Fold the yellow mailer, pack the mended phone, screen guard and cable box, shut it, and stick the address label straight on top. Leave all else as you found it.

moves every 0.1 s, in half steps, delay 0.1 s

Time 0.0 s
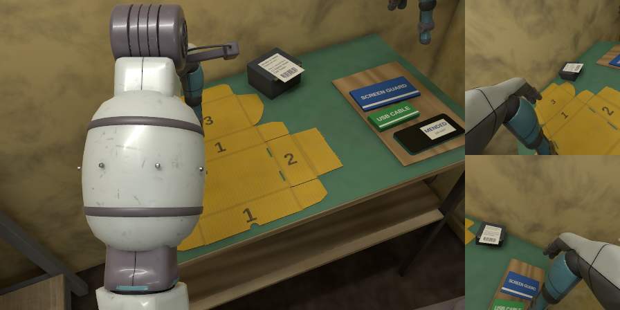C550 R585614433500600501489499599119t521486652i530630654m506630655e672632380 L468619380499600499512499401119t521514652i530370654m506370654e468620256

hold
B500501500
B498504500
B497507501
B495511502
B493515502
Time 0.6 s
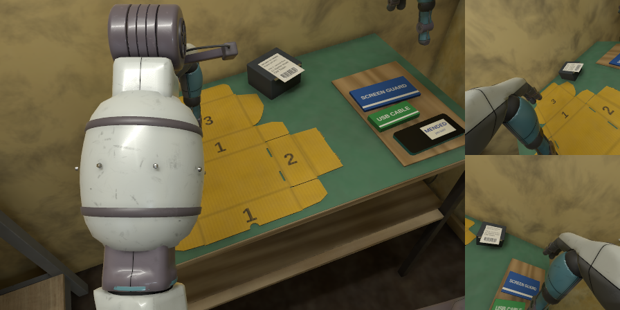C550 R583614432500600500488500599119t521486652i530630654m506630655e670632379 L466619378499600499512499401119t521514652i530370654m506370654e465620254

B492519502
B491522502
B489525503
B487527504
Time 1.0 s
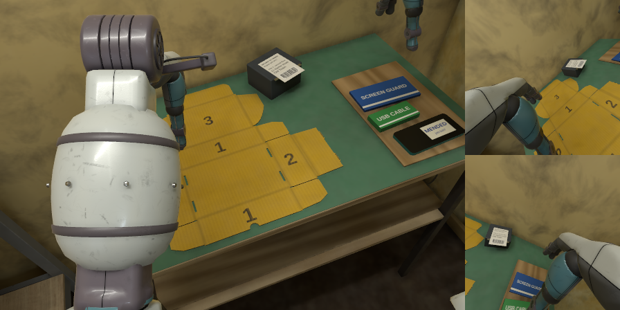C550 R574614427500600500488500599119t521486652i530630654m506630655e661632374 L458619373499600499513499401119t521514652i530370654m506370654e457620248

B486530504
B486532504
B485535504
B484537505
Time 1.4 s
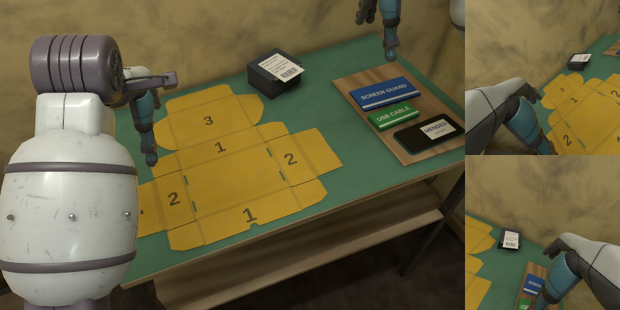C550 R560614419500600501487499599119t521486652i530630654m506630655e647632367 L444619363499600499514499401119t521514652i530370654m506370654e445620238

B483538505
B483539505
B482540505
B482540505
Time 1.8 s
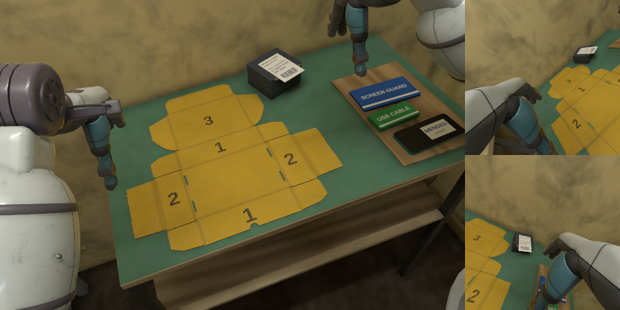C550 R543614409500600501485500599119t521486652i530630654m506630655e630632358 L428619352499600499516499401119t521514652i530370654m506370654e430620226

B482540505
B482540505
B482540505
B483539504
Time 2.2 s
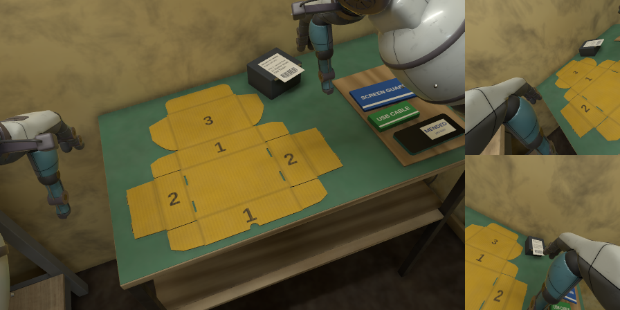C550 R525614398500600500484500599119t521486652i530630654m506630655e613632348 L411619339499600499517499401119t521514652i530370654m506370654e415620214

B484537504
B485535504
B485533504
B486531504
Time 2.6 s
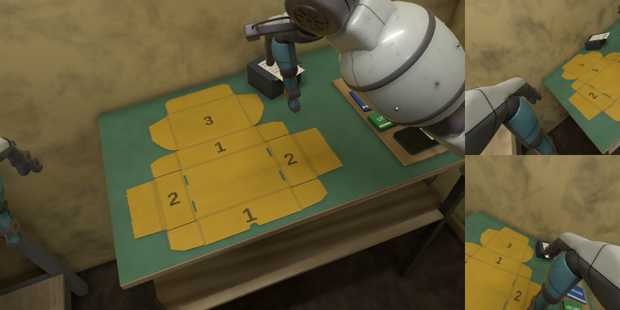C550 R509614388500600501483499598119t521486652i530630654m506630655e598632340 L395619328499600499518499402119t521514652i530370654m506370654e401620203

B487529504
B489526504
B490523503
B491519502
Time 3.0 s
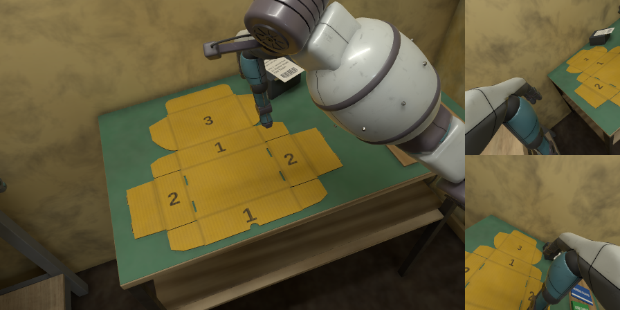C550 R496614380500600501481499598119t521486652i530630654m506630655e586632333 L383619318499600499519500402119t521514652i530370654m506370654e391620194

B493516502
B495512502
B496509501
B497505500
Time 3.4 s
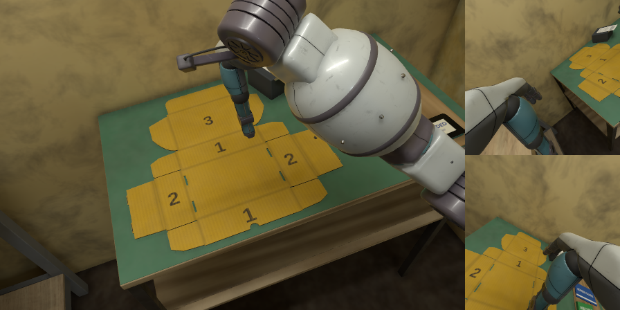C550 R490614376500600501481499598119t521486652i530630654m506630655e581632330 L377619314499600499520500402119t521514652i530370654m506370654e387620190

hold
hold
hold
hold
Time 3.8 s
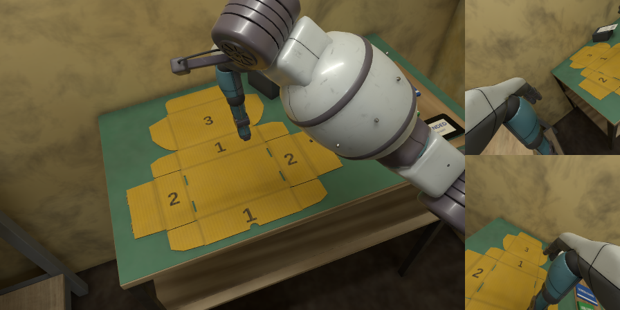C550 R489614375500600501481499598119t521486652i530630654m506630655e581632329 L377619313499600499520499402119t521514652i530370654m506370654e386620190

hold
hold
hold
hold
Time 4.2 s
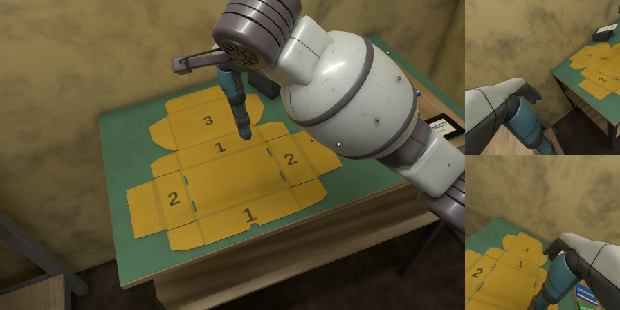C550 R489614375500600501481499598119t521486652i530630654m506630655e581632329 L377619313499600499520499402119t521514652i530370654m506370654e386620190

hold
Li499500500m500504500
Li497500500m500529496
Li494500499m501561476
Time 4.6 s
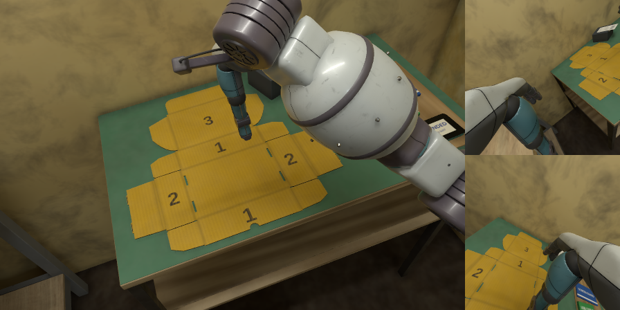C550 R489614375500600501481499598119t521486652i530630654m506630655e581632329 L377619313499600499520499402119t521514652i529370654m506372654e386620190

Li493500499m502564452
Lm502543448
Lm502517466
hold
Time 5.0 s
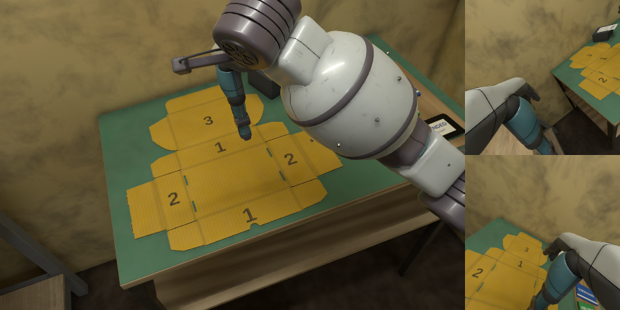C550 R489614375500600501481499598119t521486652i530630654m506630655e581632329 L377619313499600499520499402087t521514652i522371653m508442604e386620190

Lm500502493
Lm500501495
hold
Ri498500500m500485500
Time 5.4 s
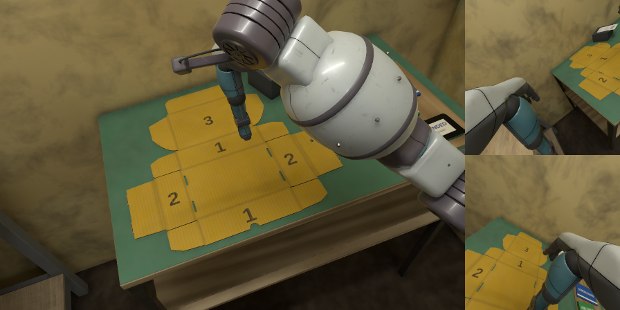C550 R489614375500600501481499598119t521486652i530630654m506630655e581632329 L377619313499600499520499402085t521514652i522371653m508445594e386620190

Ri495500500m500452488
Ri493500499m502431459
Ri494500499m503443442
Rm503472452
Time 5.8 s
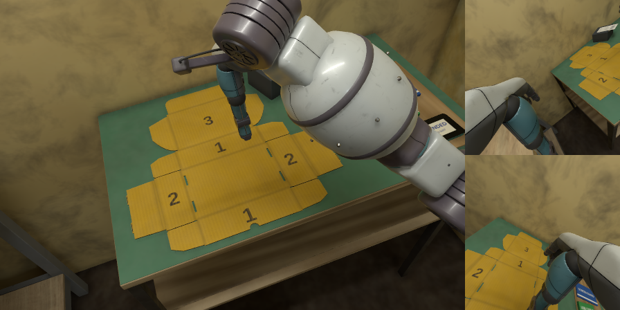C550 R489614375500600501481499598093t521486652i524629653m506569630e581632329 L377619313499600499520499402085t521514652i522371653m508446593e386620190

hold
Rm500499493
hold
Rt500501500i499493502 Lt500499500i499508502
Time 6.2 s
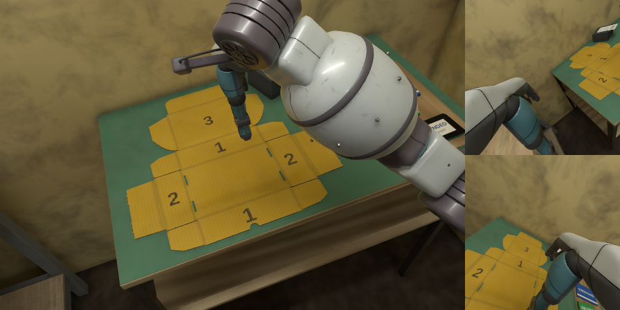C550 R489614375500600501481499598086t521486652i522629653m508555593e581632329 L377619313499600499520499402085t521514652i522371653m508446593e386620190

R504506508500492500500t500504501i499488502e524494507 L512506514500508500500t500496501i499512502
R509516516500482500500t500507501i500486501e553484516 L525512531500516500500t500493501i500514501
R517524529500472502500t500510501i500488500e583474523 L540520549500524500500t500490501i500512500
R521530535500464504500t500511501i500490500e591478517 L550524564500532500500t500489501i500510500
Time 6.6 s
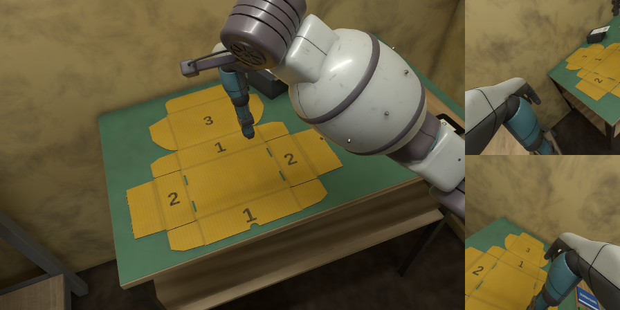C550 R490617378500600501470499595071t522493653i522614654m508555593e590629332 L381621319499600499510499400070t522507653i522386654m508446593e384618193

R523534539500458504500t500511500i500490500e584492505 L556528572502536500500t500489500i500510500
R523538541500454504500t499511500i500489494 L559530576502540498500t499489500i500511494
R523538545500450506500t500511500i502489488 L563534580502542498500t500489500i502511488e495500576
R522538547500448506500t500509498i503490484e549516484 L565534584502544498500t500491498i502510484e505518590
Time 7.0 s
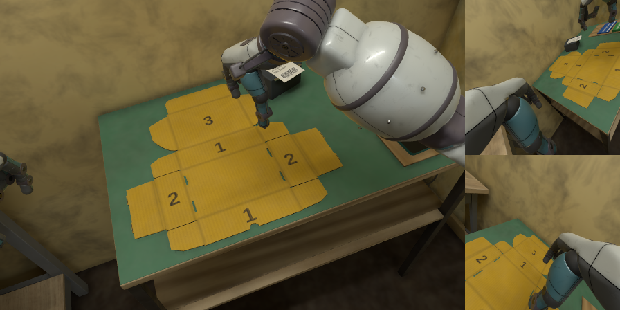C550 R495625386499600501441499581050t521507653i522599649m508555593e605628332 L393628334499600499482499402049t521493653i522401649m508446593e381614205

R526540549502448506500t501510491i501497492e537518483 L567534586502544498500t501490491i501503492e517532599
R526544549502450506500t502511485i501497492 L567536586502544498500t502489485i501503492e524538605
R526540549502450506500t502510482i500498496 L567532584502544498500t502490482i501502496e532538607
R524540547502450504500t501505490 L567534582502544498500t500494494i500502498m500500499
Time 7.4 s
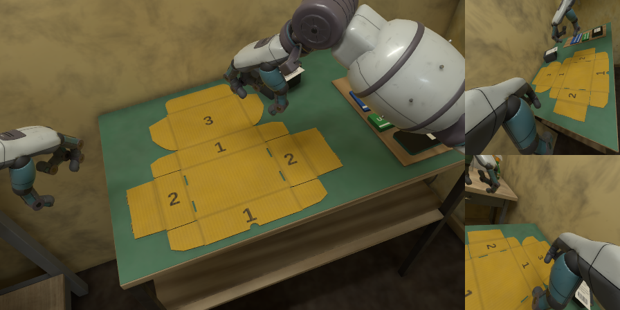C550 R500633396496600501416496554032t524521640i524593636m508555593e611630330 L408635352500600500451500413032t524479640i524407636m508446593e386621227

R524540547502450504500t500502497 L565532584502542500500t500493500i502508497m500500497
R524540547500450504500t500502502i501496498m500500498 L567534584502542500500t500499497i500500499m500500499
R524540547500450504500t500501498i500500499m500500499 L567534584502542500500t500498499i500502500
R524540547502450504500t500502499i500498499 L565534582502542500500t501502495i499496501m500500502
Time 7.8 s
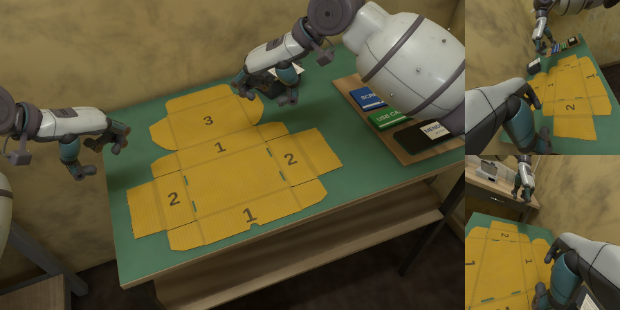C550 R505642406494600500402495520028t524524636i525590634m508555592e611627332 L421642370501600500427501432026t524475636i525410635m508446592e395626251

R524544547502450504500t500500497i499502501m500500501 L563536582502542500500
R524550547502450502500i500501501 L563540578502542500500
R521556543502454502500 L556550570502536500500
R517564537502462502500 L546558560502530500500
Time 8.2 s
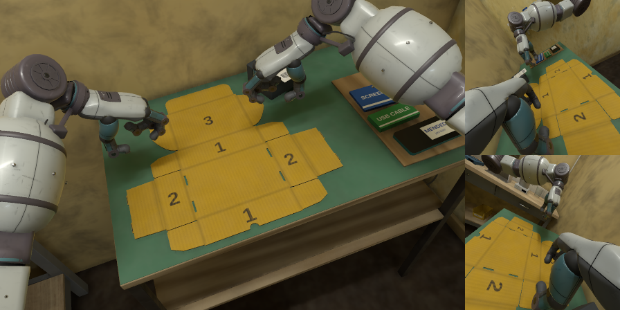C550 R510652415492600498402492484029t524524634i525592635m508555593e604621337 L434651386501600501410502457029t524476633i524408636m508446593e408626272

R513570526502472500500 L531568541500520500500
R509570518502480500500 L519570525500512500500
R506564510502488498500 L510568512502506500500
R502556504 L504562504
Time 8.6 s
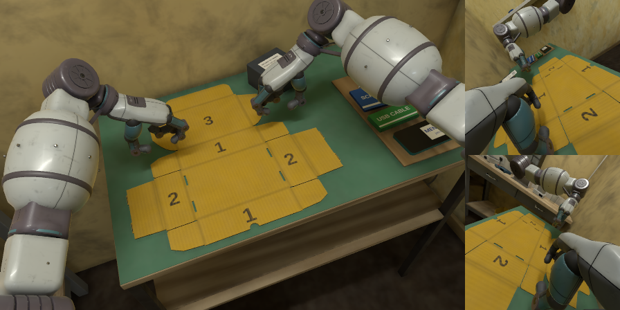C550 R512667419492600497405491469029t524524634i525592635m508555593e595620338 L439666392502600500406502467029t524476633i524408636m508446593e415628279

R498548500 L500552500
R500540500 L498542498
R500524500 L500526498
L500510500
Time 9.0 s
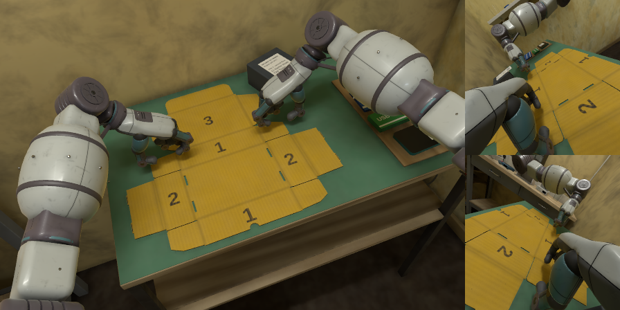C550 R512675419493600497405492468029t524524634i525592635m508555593e593621337 L439675392502600501406502467029t524476633i524408636m508446593e417631278

hold
hold
R506522494 L506520502
R508542490 L508538504
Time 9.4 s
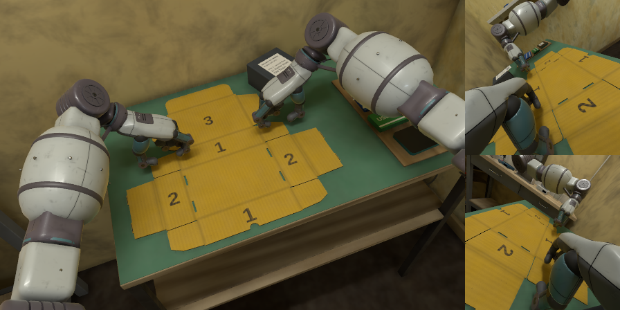C550 R512676419493600498405493468029t524524634i525592635m508555593e594622337 L440676393502600501406502467029t524476633i524408636m508446593e417631278

R508546490 L508544502
R502530498 L502530502
L500516502
R500520500 L498514500
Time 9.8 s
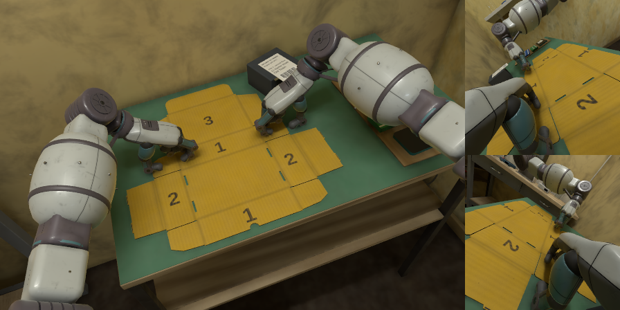C550 R514681418493600498405493469029t523525632i525592635m508555593e594624335 L441681393502600501406502467029t524476633i524408635m508446593e419633279

Rt501499501
Ri500500501
R498518500
R488514498t501499502 L498516502t500500501
R480508495 L498520502
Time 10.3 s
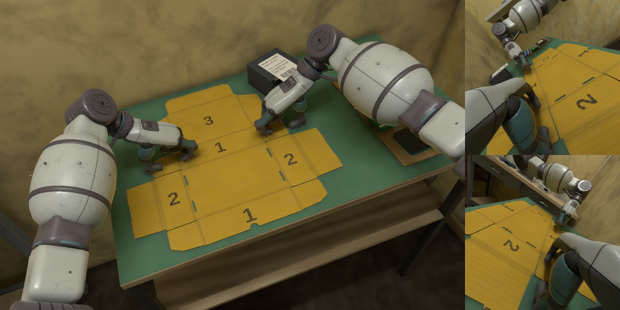C550 R513681418493600498405493469029t523525632i525592634m508555593e593624335 L441681393502600501406502467029t524476633i525408635m508446593e419633279

R480508495
Rt501499502
hold
Ri499501501
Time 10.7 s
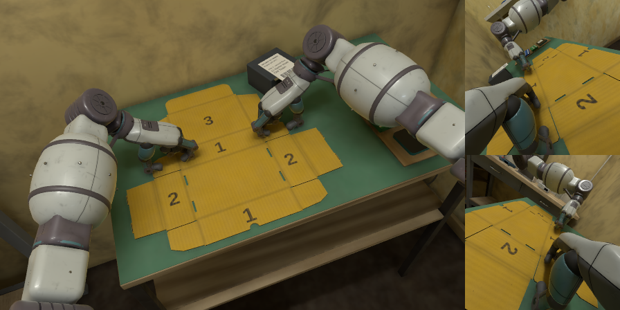C550 R511681417494600498405493468029t524524634i525592635m508555593e593624335 L441681393502600501406502467029t524476633i525408634m508446593e419633279

R496508502 Lt500500502
R496500502498500506500t501500501 Li500500502
R494490502496500510500
R492478502496500512500t501500500e510498502
R488468500496500512500t501501499i500500499 L498520500
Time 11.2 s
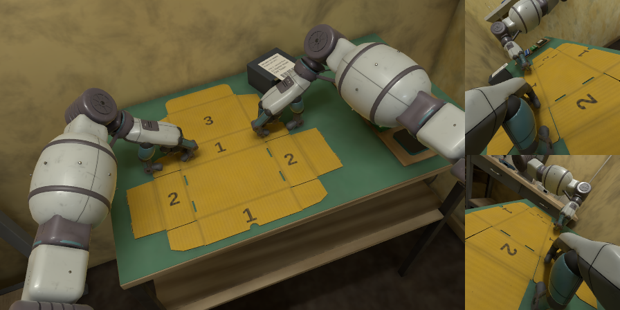C550 R511679416490599496406489469031t525523635i524592636m508555593e594625335 L441681393502600501406502467028t525475633i525408635m508446593e419633279

R484462497496500514500t500502498 Lt499501501
R476458495496500514500
R468460493t499503497
R460466489498498504500t499504497
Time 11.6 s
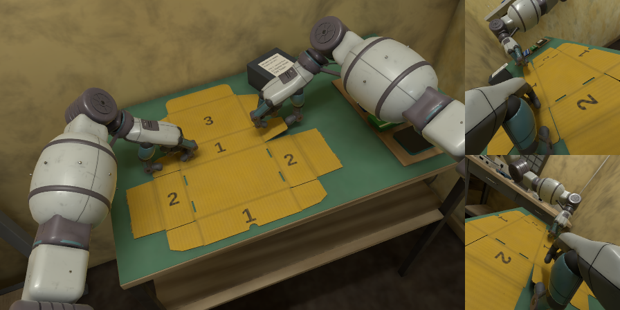C550 R509671416481598494407481469031t526522635i524592635m508555593e595624335 L441681393502600501406502467029t524476633i525409635m508446593e419633279

R450474486 Li499499502
R447482484t499503499
R443492484
R444500486 Lt500500501i499498501
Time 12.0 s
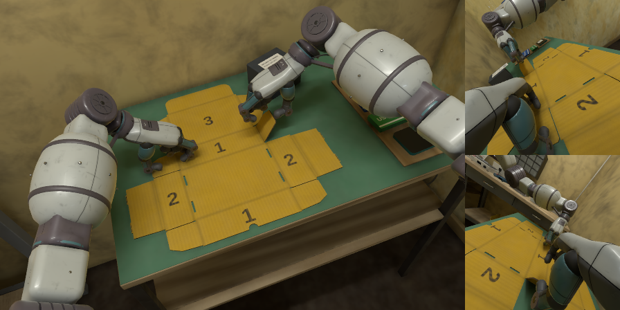C550 R500664413481598494407480469027t524527630i524592635m508555593e591624336 L441681393502600501406502467029t524476633i525409635m508446593e419633279

R446510488
R450520488t499497503
R456532491t499496504
R464536493t499496503
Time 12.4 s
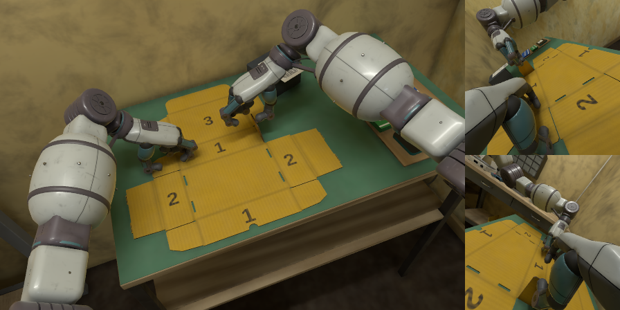C550 R490666409481598494407480469027t524526632i524592635m508555593e585625335 L441681393502600501406502467028t524475633i524408635m508446593e419633278

R470536493500500498500t499498502
R476540495502500494500
R476540495502500494500t500499501
R478534495502500494500
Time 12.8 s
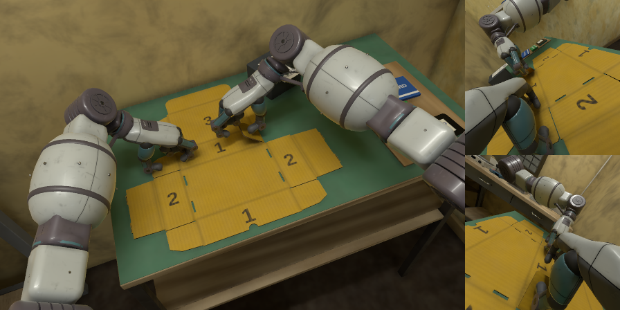C550 R484673408483598494407482468030t523523634i524592635m508555593e580626334 L441681393502600501406502467028t524476633i524408635m508446593e419633278

R484530497 Li499498502
R486524498502500496500
R492518500t500501499
R496510502t501501499 Lt500501501
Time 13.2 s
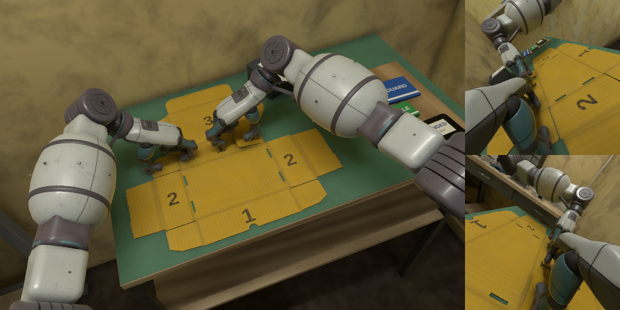C550 R481678407486599496406486468030t523523634i524592635m508555593e577626333 L441681393502600501406502467028t524476633i524408635m508446593e419633278

hold
hold
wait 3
R498504502t501501500 L500518500
R500486502496500508500e512498502 L500500498i499497502
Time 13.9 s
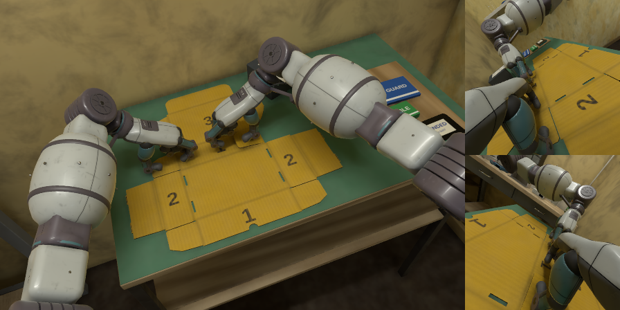C550 R481678407487599496406486468029t524524633i524592635m508555593e577626333 L441681393502600501406502467028t524476633i525408635m508446593e419633278

R506466504494500514500 L502480490
R524450511 L511468466
R542448511 L522468439t500500499i500501499
R557460516t499499500 L527486421
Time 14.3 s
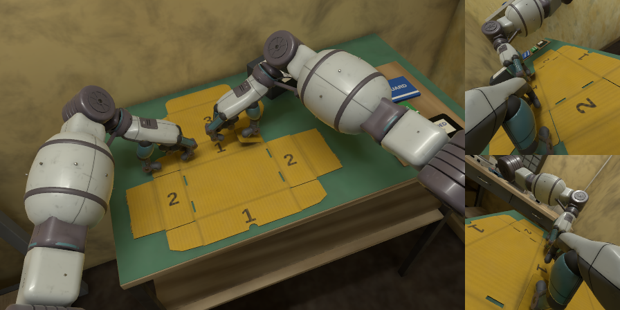C550 R484670408481598493407480469028t525525633i524592635m508555593e583625335 L442677389502600501406502467030t524476634i524406637m508446593e415635272

R563472518 L527498421i500502498
R563478522 L522506431i500501499
R561480518 L520508443
R570488500500500498500 L515516458
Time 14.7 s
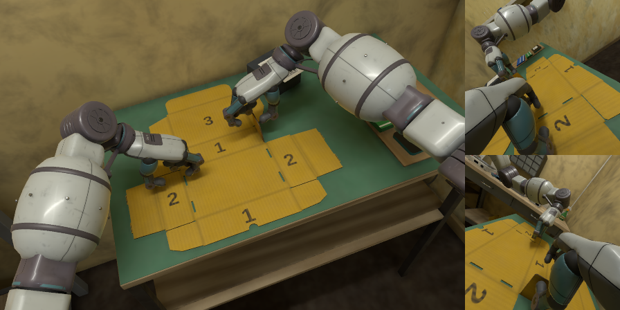C550 R497664412480598494407479469029t524524633i524592635m508555593e591624336 L447675373501600502406502467029t524476633i524407635m508446593e410640259

R585496479502500494500 L509522472
R603506463502500492500e603530473 L504516486
R611514458502500490500
R605532462500500490500
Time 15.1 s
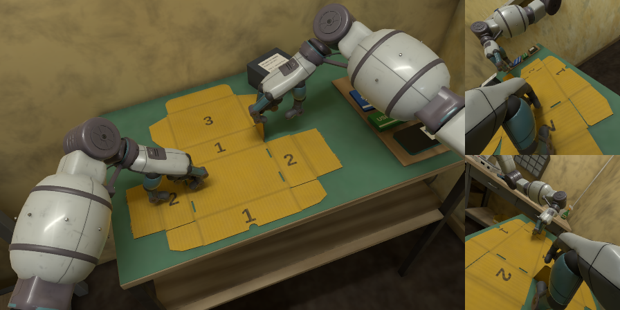C550 R515662407485599496406484469029t524524633i524592635m508555593e611629331 L449678369502600501406502467029t524476633i524407635m508446593e410641255

R589550467500500492500
R571558474500500494500
R555556480500500494500
R543546485500500494500
